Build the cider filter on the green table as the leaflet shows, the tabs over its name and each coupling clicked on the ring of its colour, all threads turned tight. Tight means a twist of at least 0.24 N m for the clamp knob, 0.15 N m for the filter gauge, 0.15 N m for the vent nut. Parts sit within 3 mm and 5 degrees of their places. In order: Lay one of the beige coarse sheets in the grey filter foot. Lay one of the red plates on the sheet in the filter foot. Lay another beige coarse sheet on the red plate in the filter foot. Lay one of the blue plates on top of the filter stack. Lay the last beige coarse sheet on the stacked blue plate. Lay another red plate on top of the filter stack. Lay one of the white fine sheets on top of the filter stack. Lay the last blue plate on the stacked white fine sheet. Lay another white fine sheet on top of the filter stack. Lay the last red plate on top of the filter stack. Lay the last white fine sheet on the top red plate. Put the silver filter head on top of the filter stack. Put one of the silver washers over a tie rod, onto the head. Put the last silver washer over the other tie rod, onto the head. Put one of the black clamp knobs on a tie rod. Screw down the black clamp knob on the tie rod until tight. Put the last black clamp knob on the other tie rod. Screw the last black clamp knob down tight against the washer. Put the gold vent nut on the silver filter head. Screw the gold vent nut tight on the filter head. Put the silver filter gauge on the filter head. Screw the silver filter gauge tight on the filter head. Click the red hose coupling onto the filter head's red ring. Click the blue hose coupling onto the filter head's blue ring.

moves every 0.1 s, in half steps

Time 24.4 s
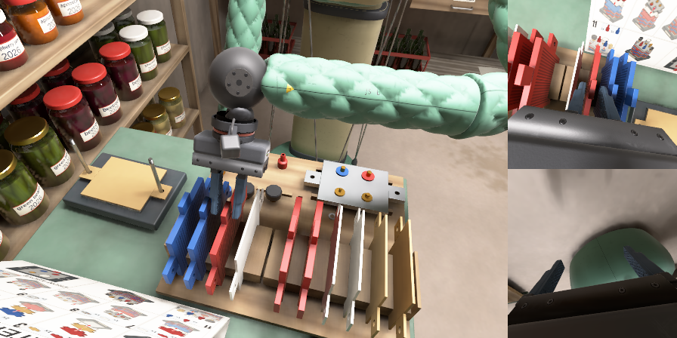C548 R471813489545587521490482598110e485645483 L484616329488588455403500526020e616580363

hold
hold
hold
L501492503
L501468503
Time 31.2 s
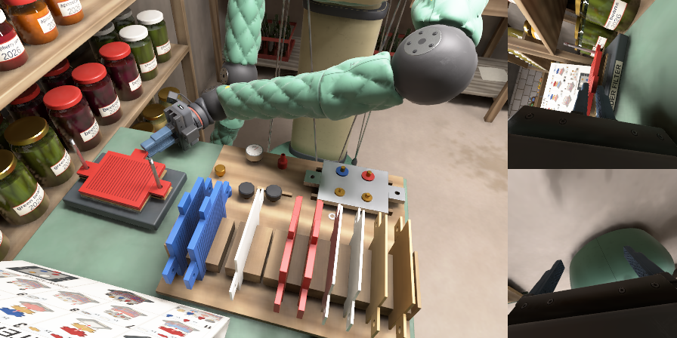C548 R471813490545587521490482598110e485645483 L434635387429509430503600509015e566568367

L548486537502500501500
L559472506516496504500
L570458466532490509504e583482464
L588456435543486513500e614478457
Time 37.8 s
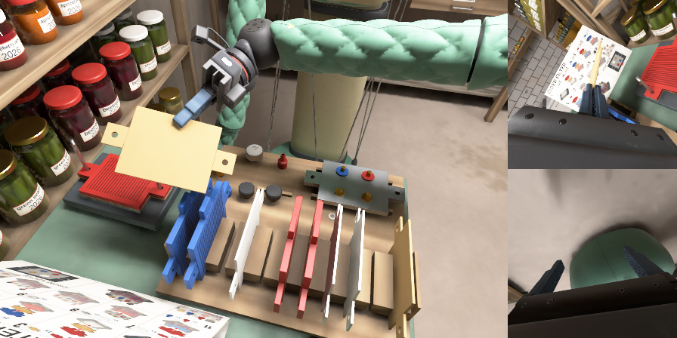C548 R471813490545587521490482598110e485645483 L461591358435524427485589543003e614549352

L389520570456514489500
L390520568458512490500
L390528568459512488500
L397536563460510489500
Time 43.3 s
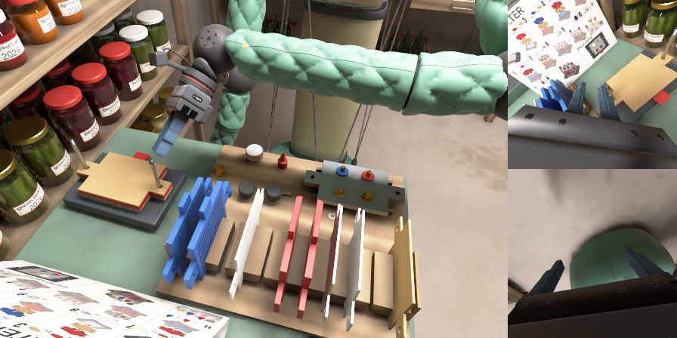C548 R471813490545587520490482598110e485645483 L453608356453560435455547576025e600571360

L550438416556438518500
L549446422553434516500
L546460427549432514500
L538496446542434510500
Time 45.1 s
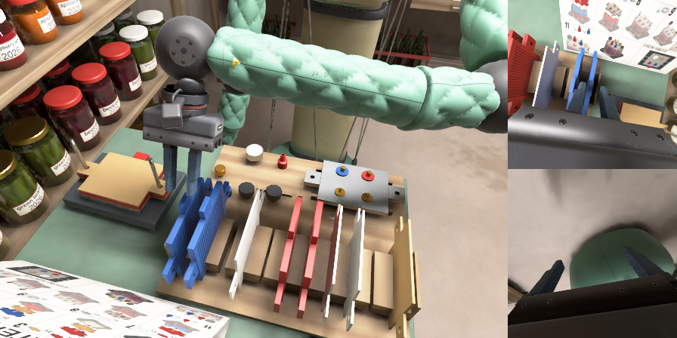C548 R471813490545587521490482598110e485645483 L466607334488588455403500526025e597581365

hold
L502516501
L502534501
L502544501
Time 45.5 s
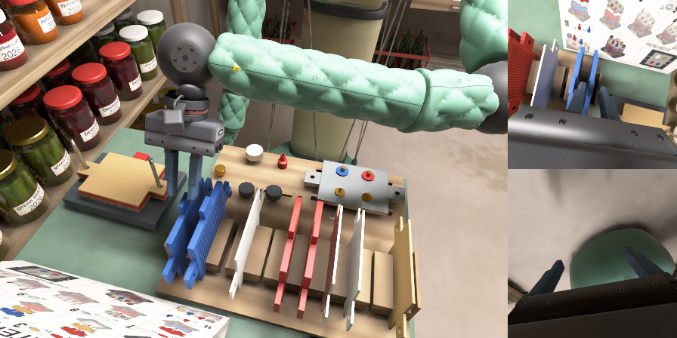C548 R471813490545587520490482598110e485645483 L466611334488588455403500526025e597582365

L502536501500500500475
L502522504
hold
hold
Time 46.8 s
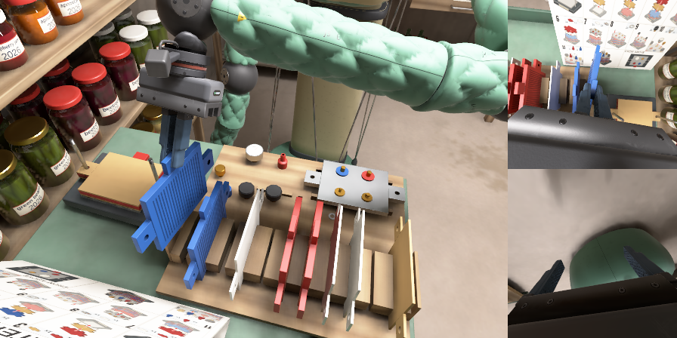C548 R471813490545587520490482598110e485645483 L465589335479583448410505544008e599571360

L468446539459558491500e509462484
L452494560451564488500
L446532575446564485500
L445538577440562484500
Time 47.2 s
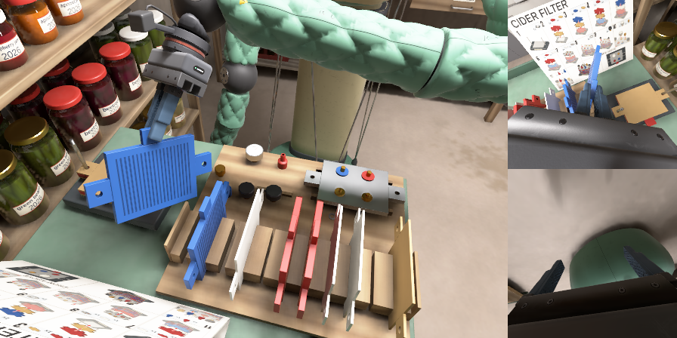C548 R471813490545587521490482598110e485645483 L455588347460564435438534571008e600565357

L445542579436558482500
L445544579433554480500
L444542581430548478500
L447540580428542477500
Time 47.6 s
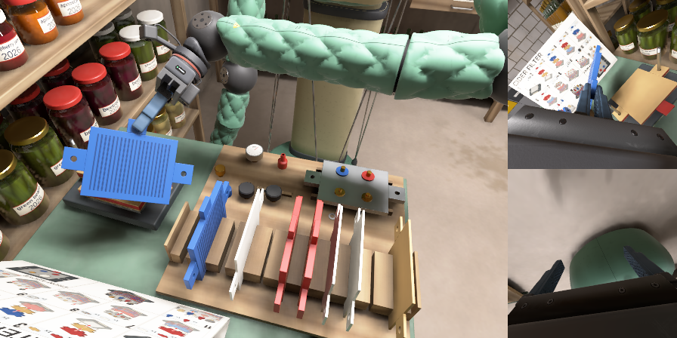C548 R471813490545587520490482598110e485645483 L443598363442537428472574561008e593561357

L447538580426534476500
L451538578423530477500
L454536577425524478500
L460532567435518481500
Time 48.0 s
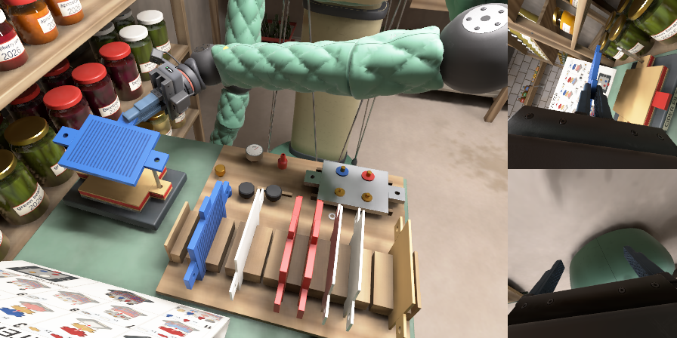C548 R471813490545587520490482598110e485645483 L433606378431509428495598517008e576557360

L471534550454510488500
L488532525475504495500
L500520509489502499500
L503504502
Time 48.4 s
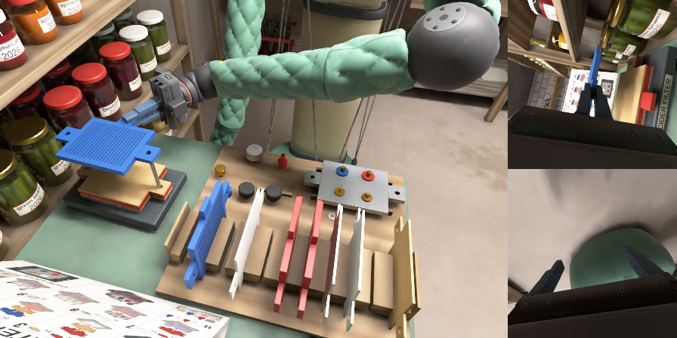C548 R471813489545587520490482598110e485645483 L430612383429500430500600500008e567559363

hold
hold
L502500501
L502504501
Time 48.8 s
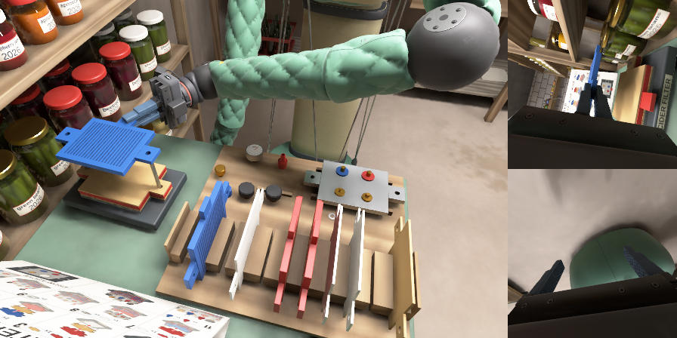C548 R471813490545587520490482598110e485645483 L430612383429500430500600500008e567559363

L503506502
L503508502
L503508502
L503508502
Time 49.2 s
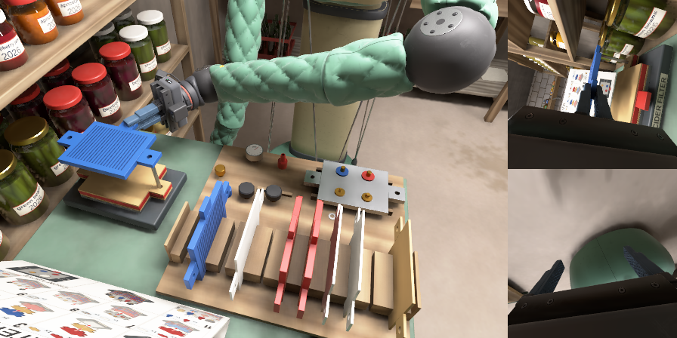C548 R471813490545587520490482598110e485645483 L430615383429500430500600500008e567560364

L502508504
L502508504
L502506501
hold
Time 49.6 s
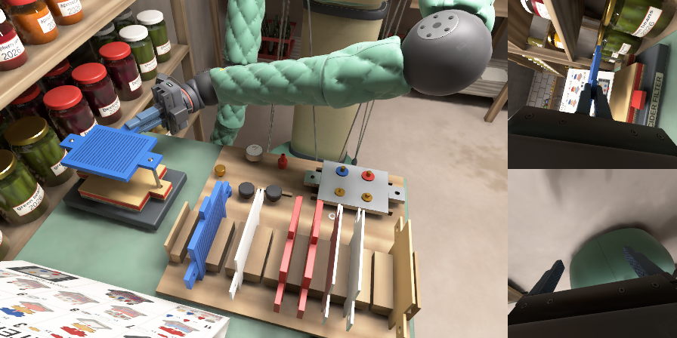C548 R471813490545587520490482598110e485645483 L430617383429500430500600500008e566562364

hold
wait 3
L503494502
L505494503
hold
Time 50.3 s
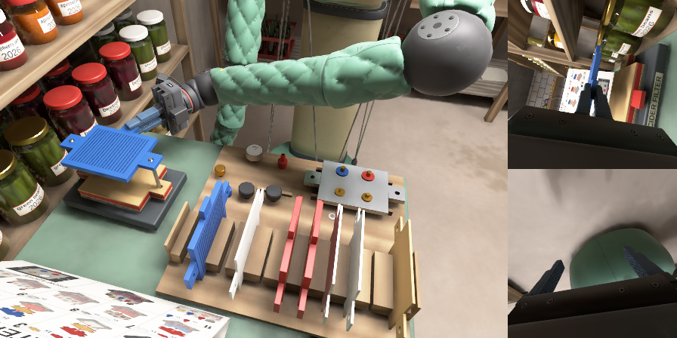C548 R471813490545587520490482598110e485645483 L430617383429500430500600500008e567562364

hold
hold
L503516502502500501500
L502538501505500499500
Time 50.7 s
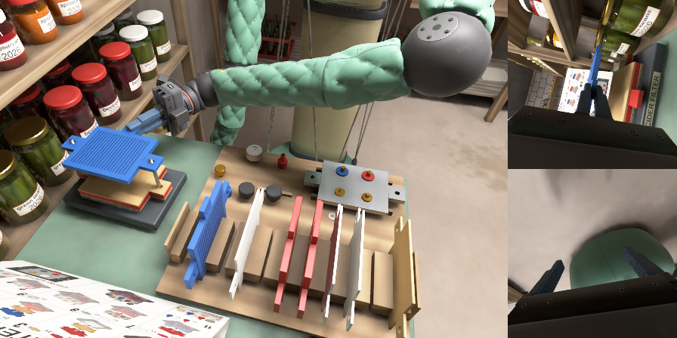C548 R471813490545587520490482598110e485645483 L430619383429501430500600501008e567562365

L502554501508500498500
L503556502508500498500
L503546502505500499500
L503534502505500499510
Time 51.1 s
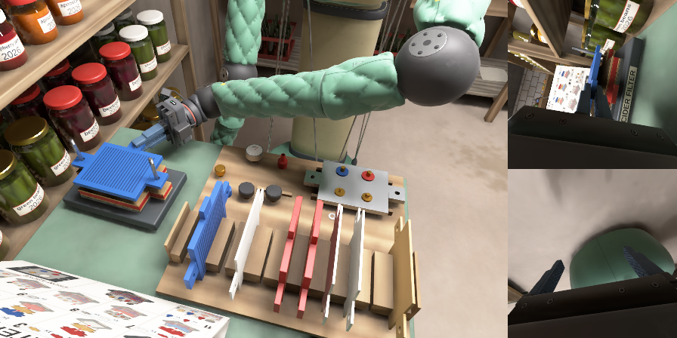C548 R471813490545587520490482598110e485645483 L430630383429506430502600507008e567568367

L502516504503500499507
hold
hold
L505496503
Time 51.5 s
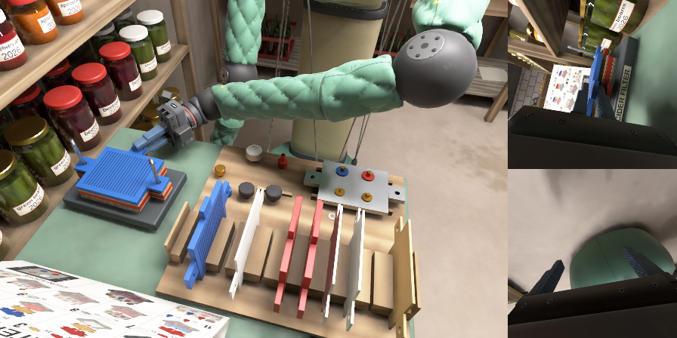C548 R471813490545587520490482598110e485645483 L430632383429507430502600508015e567570368

L519496515
L535496532
L545492542
L550484538502498501500
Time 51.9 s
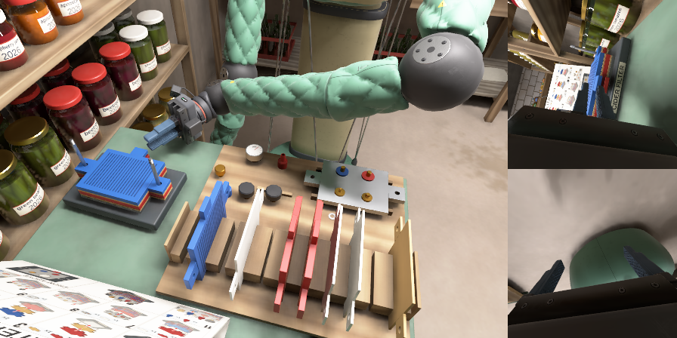C548 R471813490545587520490482598110e485645483 L436631390429507430502600508015e569571367

L564472500518494505500
L581464459535490511504
L598462429547486515500
L609464422551484515500
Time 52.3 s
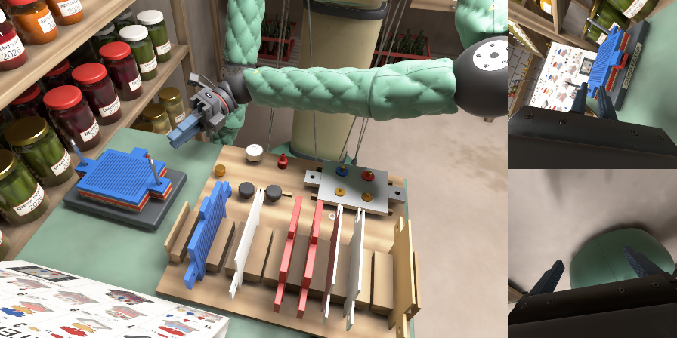C548 R471813490545587521490482598110e485645483 L453625381433520428494594532019e588570361

L611466423551482515500e640480472
L612466421553478516500e641478479
L611466423551474515500
L610466425548472516500
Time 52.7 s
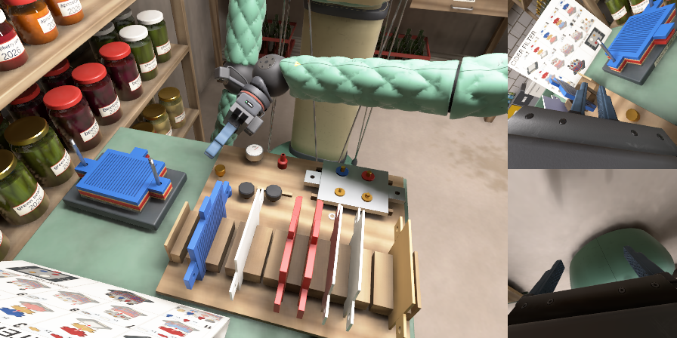C548 R471813490545587521490482598110e485645482 L476619365442540429476575562019e616566357

L612466421548470516500
L609468426547468515500
L609468426543466513500
L609468426541464512500
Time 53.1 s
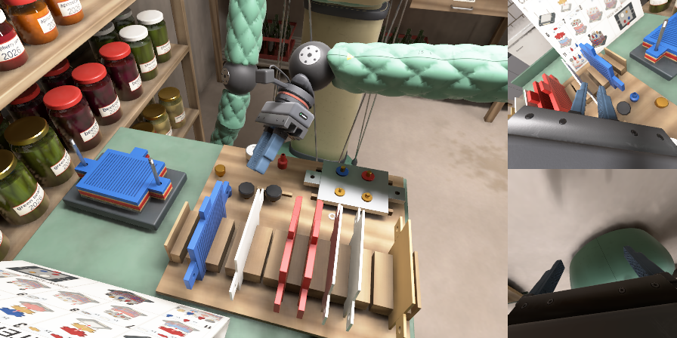C548 R471813490545587521490482598110e485645482 L499612349452557433453548574019e643560358

L610466425541462512500
L610466425541460512500
L606466427538458510500
L610466425536456509500
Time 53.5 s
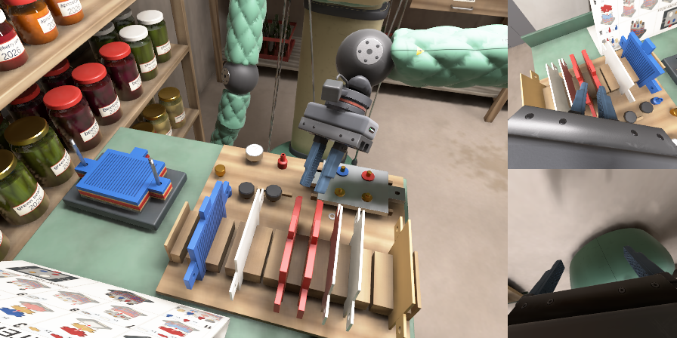C548 R471813490545587521490482598110e485645482 L522606333465572440429522567019e664553363

L608466428534456508500
L611466427534454508500e563462522
L609470431531452506500e551466520
L604480431528452504500e543474518
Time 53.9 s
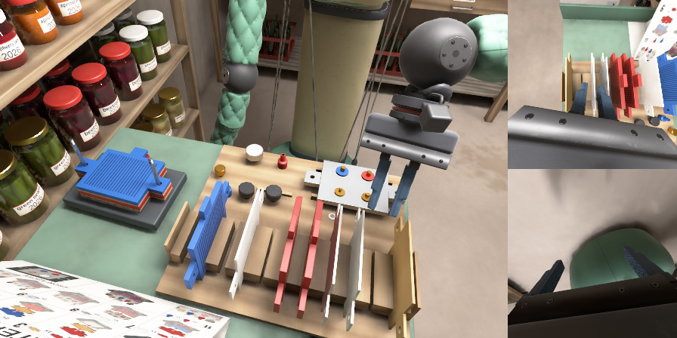C548 R471813490545587521490482598110e485645483 L545600318480584449410504543019e678545368

L584510446522460501500
L561540461516470500500
L532554481509484500500
L513550494
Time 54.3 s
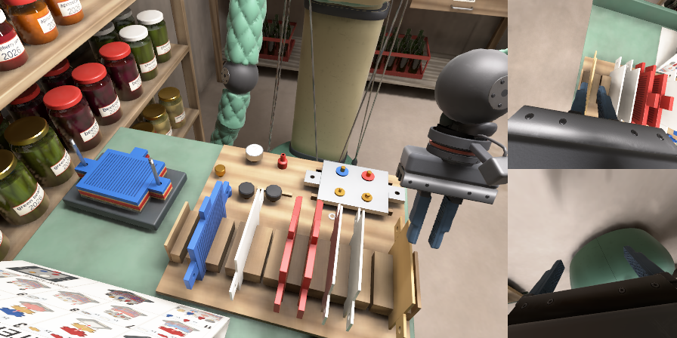C548 R471813489545587521490482598110e485645483 L556608310487588455403499526019e683545371

L502528501500498500500
hold
hold
hold
hold
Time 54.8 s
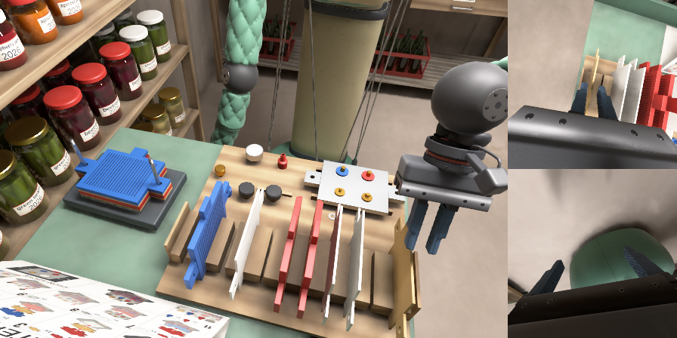C548 R471813490545587521490482598110e485645483 L557611310488588455403500525019e683547371

hold
L496496502
L494496503
hold
hold
